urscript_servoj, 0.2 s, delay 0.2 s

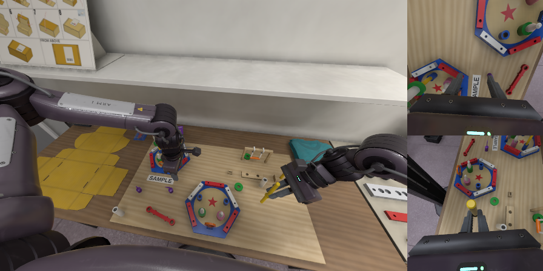R joints 111 80 -116 127 -62 28 39, 343 -191 150, -13 56 -82, 98 22 0, 10. L joints 111 42 -120 120 -69 5 75, 399 165 101, 0 0 -100, -100 0 0, 58. Torso joints 690. Base. Camera 133 11 622, 68 11 -73, 16 -99 0
servoj([1.9311, 1.3942, -2.0312, 2.2163, -1.0821, 0.4859, 0.6766]) # right
rq_move(231) # right
servoj([1.9365, 0.7349, -2.0949, 2.1014, -1.2025, 0.0951, 1.3151]) # left
rq_move(121) # left
set_torso([0.690])
set_base([0.000, 0.000, 0.0000])

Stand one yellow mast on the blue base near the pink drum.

servoj([1.8768, 1.0568, -1.9977, 2.2190, -0.9260, 0.4681, 0.8102]) # right
rq_move(255) # right
servoj([1.9349, 0.7355, -2.0962, 2.1024, -1.2007, 0.0920, 1.3153]) # left
set_torso([0.691])
set_base([0.000, 0.000, -0.0001])
